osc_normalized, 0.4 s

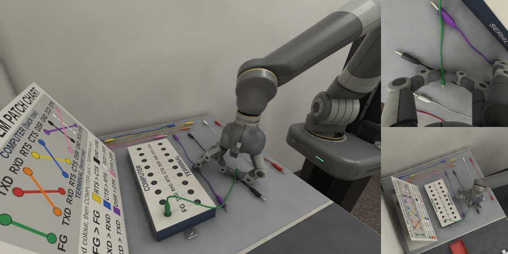R 512 104 828, 6 -1 -100, 68 -73 5, 5, tips 0 -20 157, 30 111 167, 0 9 159, -30 112 167. Base. Camera 766 479 1213, -26 -85 -46, -96 29 1

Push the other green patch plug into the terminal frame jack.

[0.000, 0.000, 0.000, 0.000, 0.000, 0.000, 1.00, 0.000, 0.007, 0.002, 0.000, 0.013, -0.005, 0.000, 0.000, 0.000, 0.000, 0.000, 0.000, 0.000, 0.000, 0.000]
